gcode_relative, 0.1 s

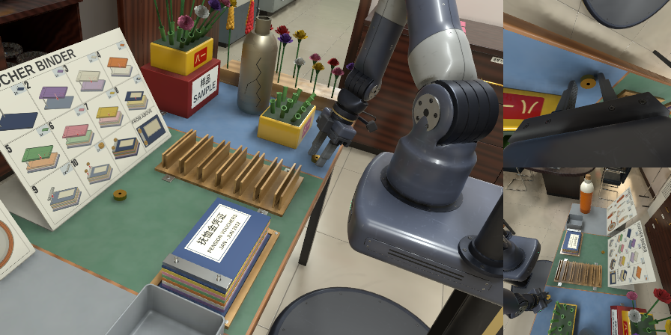R 306 -168 15, 26 22 -94, -65 76 0, 41. Base. Camera 158 784 621, 26 -77 -58, -91 -40 11

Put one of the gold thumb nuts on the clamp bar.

G91 G1 X0.0 Y0.0 Z0.0 A0.0 B0.0 C0.0 S0.9
